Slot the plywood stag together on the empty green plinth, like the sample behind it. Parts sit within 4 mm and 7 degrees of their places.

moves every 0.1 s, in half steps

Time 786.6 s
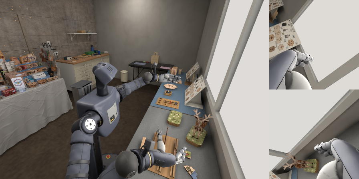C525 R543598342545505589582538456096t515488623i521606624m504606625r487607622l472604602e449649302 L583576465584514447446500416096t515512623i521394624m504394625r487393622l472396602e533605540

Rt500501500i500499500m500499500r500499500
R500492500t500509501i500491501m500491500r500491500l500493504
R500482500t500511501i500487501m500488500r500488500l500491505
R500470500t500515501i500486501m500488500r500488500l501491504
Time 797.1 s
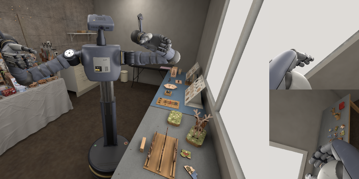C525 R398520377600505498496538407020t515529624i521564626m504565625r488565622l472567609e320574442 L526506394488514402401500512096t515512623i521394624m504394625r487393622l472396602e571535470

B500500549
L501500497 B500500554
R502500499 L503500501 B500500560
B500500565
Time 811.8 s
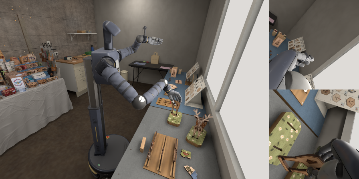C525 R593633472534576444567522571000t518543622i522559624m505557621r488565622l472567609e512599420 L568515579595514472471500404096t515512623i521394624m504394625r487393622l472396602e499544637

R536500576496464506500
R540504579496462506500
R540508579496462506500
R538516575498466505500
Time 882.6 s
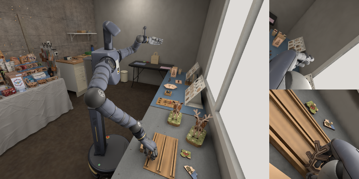C525 R530673382496598483598500479013t515534624i522562625m504561624r488569621l473572610e458567373 L568515579595514472471500404096t515512623i521394624m504394625r487393622l472396602e499544637

Rt503518495i500491497m500491496r500507500l501509500
Rt503517494i499491496m501491495r500507500l499508499
Rt503518492i499491496m501492495r500508500l499507500
Rt503520491r500507500
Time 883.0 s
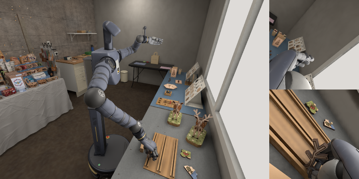C525 R530673382496598483598500479000t517542622i522558623m505556621r488578621l472582609e458567373 L568515579595514472471500404096t515512623i521394624m504394625r487393622l472396602e499544637

Rl500502500
Rt501519491
hold
hold
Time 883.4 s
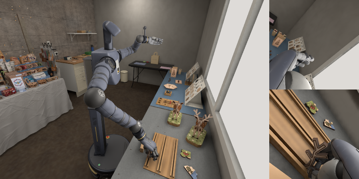C525 R530673382496598483598500479000t517542622i522559623m505556621r488581621l473583609e458567373 L568515579595514472471500404096t515512623i521394624m504394625r487393622l472396602e499544637

hold
R503486501
R504474505
R510462513500494500500
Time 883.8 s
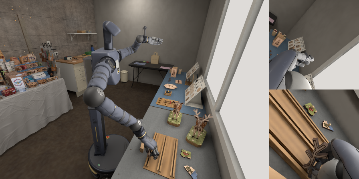C525 R531670382496598483598500479000t517542622i522559623m505556621r488581621l473583609e457565373 L568515579595514472471500404096t515512623i521394624m504394625r487393622l472396602e499544637

R518456523500488500500
R526444535502480499500
R533436545502474499500
R540428553500468500500
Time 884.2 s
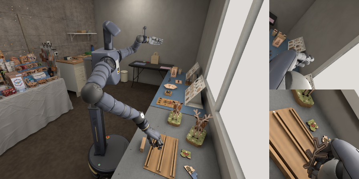C525 R537657390499599483600500495000t517542622i522559623m505556621r488581621l473583609e455561372 L568515579595514472471500404096t515512623i521394624m504394625r487393622l472396602e499544637

R546426562501464502500
R548428563501462502500
R548432563502462499500
R548438563502462499500
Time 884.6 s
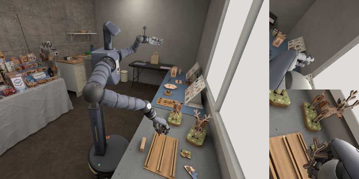C525 R547642404504599484597500523000t517542622i522559623m505556621r488581621l473583609e457560372 L568515579595514472471500404096t515512623i521394624m504394625r487393622l472396602e499544637

R546440563501462502500e530506501
R546444563501462502500
R548446563502460499500
R548450563502460499500
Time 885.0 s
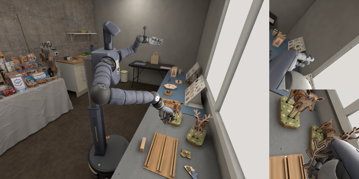C525 R558630417507599486587500549000t517542622i522559623m505556621r488581621l473583609e465562373 L568515579595514472471500404096t515512623i521394624m504394625r487393622l472396602e499544637

R551450564500462500500
R550454566500462500500
R550454568502462499500
R552456568502462499500
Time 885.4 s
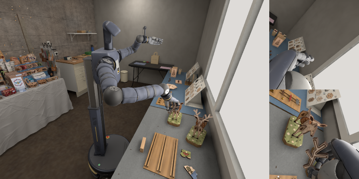C525 R569620432511599490570500572000t517542622i522559623m505556621r488581621l473583609e478566377 L568515579595514472471500404096t515512623i521394624m504394625r487393622l472396602e499544637

R553458569500462500500
R556462572500462500500
R560462577500462500500e589502551
R559468580502464499500e590500559
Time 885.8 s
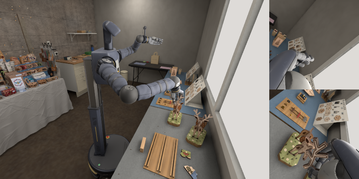C525 R581612448513599493547500589000t517542622i522559623m505556621r488581621l473583609e496568386 L568515579595514472471500404096t515512623i521394624m504394625r487393622l472396602e499544637

R558476576502466499500e583502564
R550490566500472500500
R541502555500478500500
R527520537500484500500
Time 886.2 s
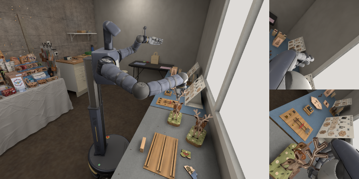C525 R591611462513599496528500596000t517542622i522559623m505556621r488581621l473583609e512569399 L568515579595514472471500404096t515512623i521394624m504394625r487393622l472396602e499544637

R517530521502488499500
R507534508500492500500
R503530501499496498500
R500520500
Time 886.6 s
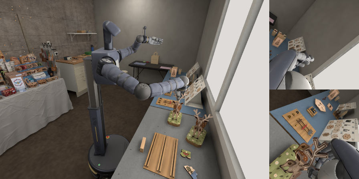C525 R593617464514599497523499597000t517542622i522559623m505556621r488581621l473583609e515572404 L568515579595514472471500404096t515512623i521394624m504394625r487393622l472396602e499544637

hold
R500502500500500500500
hold
hold
hold
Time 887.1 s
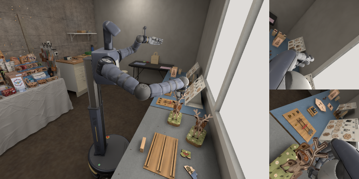C525 R593618464514599497523499597000t517542622i522559623m505556621r488581621l473583609e514573404 L568515579595514472471500404096t515512623i521394624m504394625r487393622l472396602e499544637

R499500498501500502500
R499502498
R502506499503500503500
R502508499
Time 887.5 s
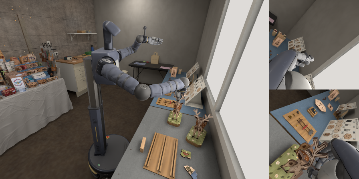C525 R593619464512599499523498597000t517542622i522559623m505556621r488581621l473583609e515573404 L568515579595514472471500404096t515512623i521394624m504394625r487393622l472396602e499544637

R502508499
R502508499501502502500
R501510497
R500512500
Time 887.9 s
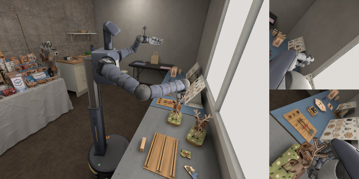C525 R593621463511599499524498597000t517542622i522559623m505556621r488581621l473583609e515574405 L568515579595514472471500404096t515512623i521394624m504394625r487393622l472396602e499544637

R500510500
R500510500
R500510500
R498510501
